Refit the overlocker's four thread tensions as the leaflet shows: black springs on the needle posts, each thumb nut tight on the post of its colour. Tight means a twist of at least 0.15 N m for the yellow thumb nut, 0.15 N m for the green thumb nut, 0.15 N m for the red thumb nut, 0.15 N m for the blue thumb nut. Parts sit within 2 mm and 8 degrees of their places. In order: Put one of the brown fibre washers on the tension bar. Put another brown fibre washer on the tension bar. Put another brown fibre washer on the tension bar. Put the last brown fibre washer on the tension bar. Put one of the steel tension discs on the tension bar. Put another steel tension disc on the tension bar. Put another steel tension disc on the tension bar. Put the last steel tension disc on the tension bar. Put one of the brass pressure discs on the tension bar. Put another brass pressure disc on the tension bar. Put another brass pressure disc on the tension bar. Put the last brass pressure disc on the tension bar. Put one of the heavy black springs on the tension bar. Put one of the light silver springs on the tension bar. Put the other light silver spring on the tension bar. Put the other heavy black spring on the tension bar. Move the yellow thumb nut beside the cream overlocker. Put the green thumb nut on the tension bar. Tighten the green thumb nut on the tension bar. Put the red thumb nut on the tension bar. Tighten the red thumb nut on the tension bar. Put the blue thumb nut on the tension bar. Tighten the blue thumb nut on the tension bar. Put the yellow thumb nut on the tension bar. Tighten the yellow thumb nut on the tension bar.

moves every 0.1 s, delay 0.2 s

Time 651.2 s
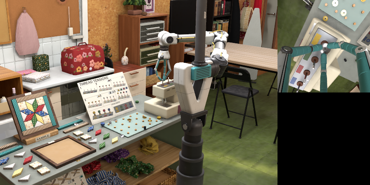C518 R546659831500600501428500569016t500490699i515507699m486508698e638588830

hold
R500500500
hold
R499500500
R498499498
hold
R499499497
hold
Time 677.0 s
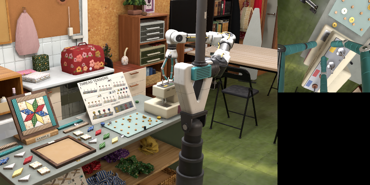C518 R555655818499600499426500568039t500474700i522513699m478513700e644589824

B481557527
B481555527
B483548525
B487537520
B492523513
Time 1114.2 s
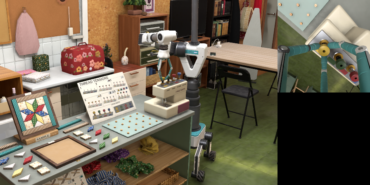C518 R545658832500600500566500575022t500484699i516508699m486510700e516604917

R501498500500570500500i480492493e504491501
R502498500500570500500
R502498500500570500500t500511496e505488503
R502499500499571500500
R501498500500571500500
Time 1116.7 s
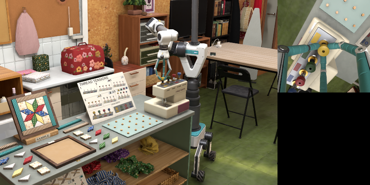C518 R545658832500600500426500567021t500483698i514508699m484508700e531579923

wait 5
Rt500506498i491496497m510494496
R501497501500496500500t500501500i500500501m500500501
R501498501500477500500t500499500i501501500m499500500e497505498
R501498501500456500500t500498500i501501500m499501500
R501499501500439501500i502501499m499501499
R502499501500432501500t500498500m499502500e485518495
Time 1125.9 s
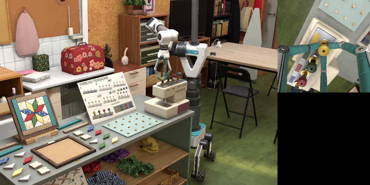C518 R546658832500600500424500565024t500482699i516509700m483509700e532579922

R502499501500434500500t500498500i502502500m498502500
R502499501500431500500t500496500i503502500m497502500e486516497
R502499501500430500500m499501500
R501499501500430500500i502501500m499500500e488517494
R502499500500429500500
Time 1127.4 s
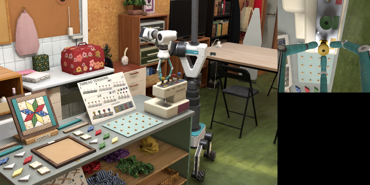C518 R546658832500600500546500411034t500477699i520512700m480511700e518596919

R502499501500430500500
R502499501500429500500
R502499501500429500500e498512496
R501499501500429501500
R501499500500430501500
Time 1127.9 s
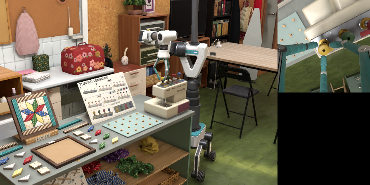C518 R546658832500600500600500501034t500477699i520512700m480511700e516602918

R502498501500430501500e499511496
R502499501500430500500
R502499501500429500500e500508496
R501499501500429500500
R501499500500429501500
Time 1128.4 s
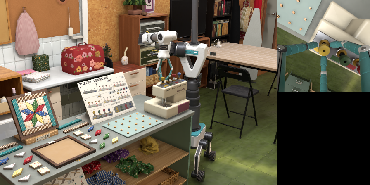C518 R546658832500600500553500585034t500477699i520512700m480511700e516606916

R502499500500441500500e501508496
R502499501500463500500
R502499501500483500500
hold
hold
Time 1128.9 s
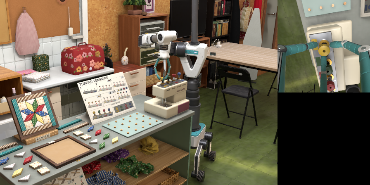C518 R546658832500600500484500599034t500477699i520512700m480511700e515608916

hold
R501498501t500503500i498498500m503499500
R501498501500501500500t500505500i496497500m505498500
Ri496497500m505498500
Rt500505500i495498500m504497500
Rt500505500i495498500m500499500
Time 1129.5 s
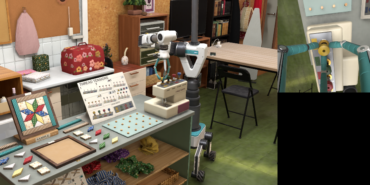C518 R546658832500600500483500599027t500481699i517510700m483510700e515608916

R501499501500505500500t500502499i496498498m504497498
R501499501500523500500t500507497i490494496m511494496
R501499501500544501500t500512495i484491493m518490493
R501498500500561501500t500514495i482491493m519489493e502494502
R501498501500568501500t500513496
R501498501500570500500m517488493e502490503
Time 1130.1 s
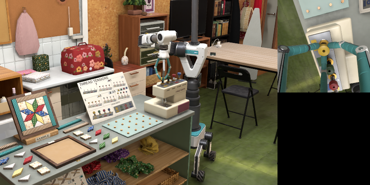C518 R546658832500600500503500600022t500483699i515508699m485510699e515608916

R502498501500571500500i482492494m517487493
R502498501500571500500i482493494
R502498501500571500500e504491501
R502498500500571500500
R502498500499571500500e504488501
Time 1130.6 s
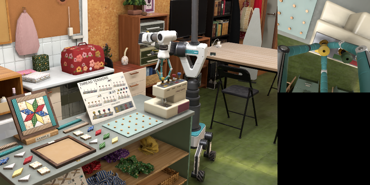C518 R545658832500600500585500553022t500484699i516507699m485510699e516604917

R502499500500570501500
R502498500500570501500t500512496i480494493e505490503
R502498500500571500500
R501498500499571500500e504489502
R501499500499571500500
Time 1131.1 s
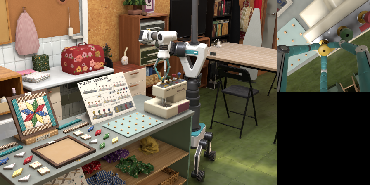C518 R545658832500600500590500457022t500483699i516508699m485509699e517600918

R501498500500571500500e507487502
R501499500500571500500
R501498500500571500500i482492493m518491493e508488501
R501498500500570500500
R501498500500570500500e509487503
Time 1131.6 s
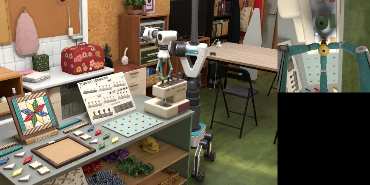C518 R546658832500600500512500401022t500483699i515509699m485508699e519595919

R501498500500571501500
R501498500499571501500e511485502
R501498500499571501500i483492494
R500499500499571500500e512486501
R500499500500571500500
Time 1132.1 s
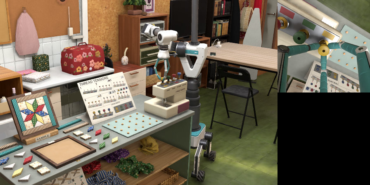C518 R546658832500600501423500436021t500483699i514509699m485509699e523589921

R501498500500571500500
R501498501500571500500e515486502
R501498501499567500500
R501498501499548501500i484491494m519491493
R501498501500526501500
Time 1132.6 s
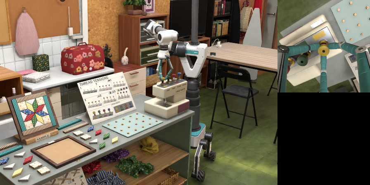C518 R546658832500600500409500541022t500483699i514509699m485509699e529581922

hold
hold
R501498501500501500500
hold
hold
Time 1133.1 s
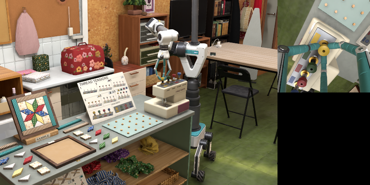C518 R546658832500600500426500568022t500483699i515508699m485509699e531580923

hold
R501498501500499500500t500506498i492495497m509495497
R501499501500495500500t500501500i499500500m500500501
R501499501500477500500t500499500i501501500m499501500e495507497
R501499501500457500500t500499500i501501500m499501500
R501499501500440500500t500498500i502501500m499501499e487515496
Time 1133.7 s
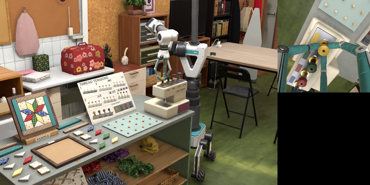C518 R546658832500600500426500567023t500482699i515508699m484509700e531580923

R501499501500433500500t500497500i503501500m498501500
R501499500500432500500m498501500e488517495
R502499501500431500500i502501500m498501500
R502499500500431500500t500499500i502501500
R502499501500431500500m499501500e489518495
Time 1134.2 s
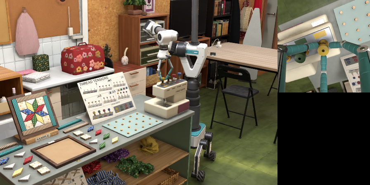C518 R545658832500600500400500497030t500479699i518510699m481511700e526585922

R501499501500431500500t500499500
R502499501500431500500e492515496
R502499501500431500500
R502499501500431500500
R502499501500431500500e494516494
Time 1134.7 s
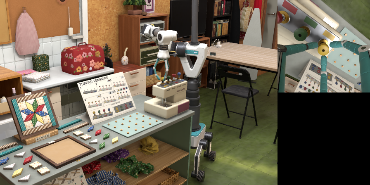C518 R545658832500600500455500411033t500477699i520511699m480512700e520592921

R501499500500431500500
R501499500500432501500e497512496
R502498501500435501500
R501499501500453501500
R501499501500474500500
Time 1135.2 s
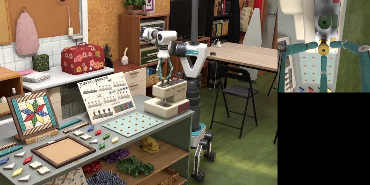C518 R546658831500600500540500408033t500477699i520511699m480512700e518597919

hold
hold
hold
hold
R503498501t500504501i496498500m504497500
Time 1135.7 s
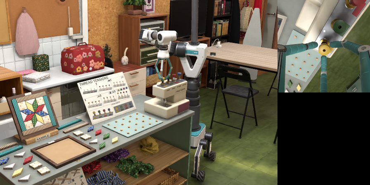C518 R545658832500600500574500432033t500477699i520511699m480512700e517599919

hold
Rt500504500i496498500m505497500
Rt500506500i496498500m505498500
R502499501500501500500t500501500i496498500m501500500
R502498501500505500500t500503499i497498499m504498499
R502499501500523500500t500508497i490494496m510494496e503496499
R502499501500544500500t500511496i488493495m514492494
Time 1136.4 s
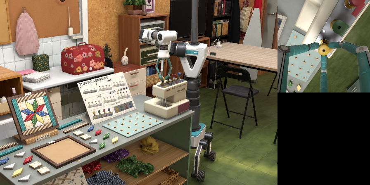C518 R546658832500600500573500432025t500481700i516509700m484509700e517599919

R502499501500560500500m513492495e506489501
R502498501500567500500
R502498501500569500500t500509497
R502498501500570500500e508488501
R502498501500570500500
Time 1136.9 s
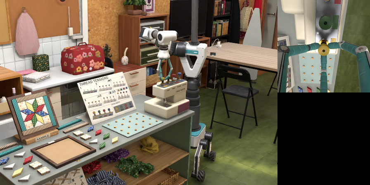C518 R546658832500600500515500401022t500483699i515509699m485509699e519595920

R502498501500570500500t500510497i487493495m514490495e510486502
R502498501500569500500t500512496i485492494m515489494
R502498501500569500500t500510497i487493495m514490494e511486502
R502498501500570501500t500511497i486492495m515490494
R502498501500570501500
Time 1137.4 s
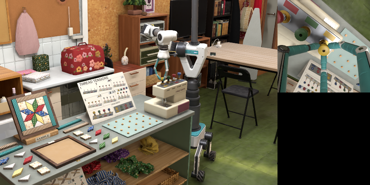C518 R546658832500600500433500426022t500483699i515509699m485509699e522590921

R502498501500570501500i485492495m516489494e513488501
R501498501499570500500t500512496i483490493m517488493
R502498501499570500500e516485502
R502498501499566500500
R502498501500548500500i482491493
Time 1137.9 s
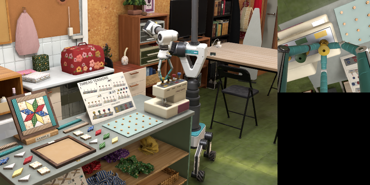C518 R546658832500600500403500526022t500483699i515509699m485509699e528582922

Rt500508498i487495496m511491496
R501498501500510500500
Rt500509497i486495495m512490495
Rt500511496i484494494m514489494
Rt500512496i482493494m515488494
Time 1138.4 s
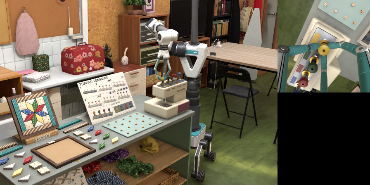C518 R546658832500600500429500570022t500483699i516508699m486509699e531580923

Rt500506498i491496497m508494497
R502498501500499500500t500500501i501500500m500501500
R502498501500488500500t500499500m499501500
R502499501500469500500t500498500i501501500m499501500e494508496
R501499501500451500500t500498500i501501500m498501500
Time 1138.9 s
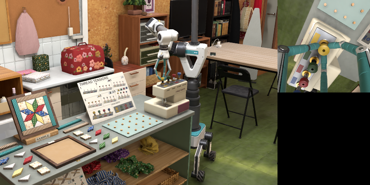C518 R546658832500600500429500570024t500482700i517509699m485510700e531580923

R501500501500440500500t500497500i502501500m498501500
R501499500500436500500t500497500i503501500m497502500e487517495
R501500500500435500500m498501500
R502499500500435501500m498501500
R502499501500436500500t500499500i500501500e489517495
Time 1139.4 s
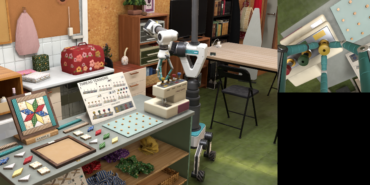C518 R546658832500600500401500515030t500478699i519511700m482511700e526584922

R501499501500436500500m499500500
R501499501500436500500e491515496
R502499501500435500500
R501499501500435500500e493515495
R502499501500435500500
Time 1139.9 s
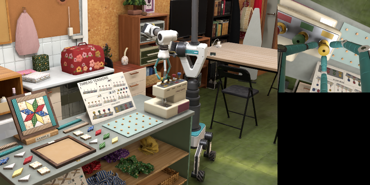C518 R546658832500600500434500425034t500477699i520512700m480512700e521591921

R502499501500436500500
R502498500500447500500e497512495
R501499501500466500500
hold
R502498501
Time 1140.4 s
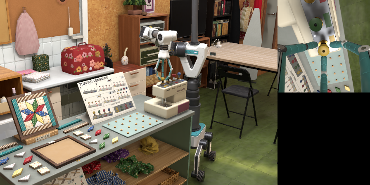C518 R546658832500600500515500401034t500477699i520512700m480512700e519595920

hold
hold
Rt500502500i498498500m503498500
Rt500505500i496497500m505497500
Ri496497500
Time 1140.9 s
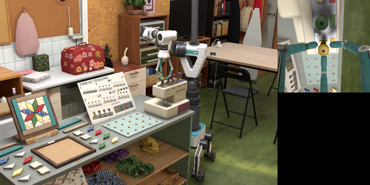C518 R546658832500600500523500403034t500477699i520512700m480512700e519595920

R501499500500501501500t500505500i495498500m505497500
Rt500501500i495498500m500499499
R501499501500505500500i498499500m502498499
R501499501500523500500t500507497i491495496m510494496
R501499501500545500500t500513496i486492494m517490494e504494501
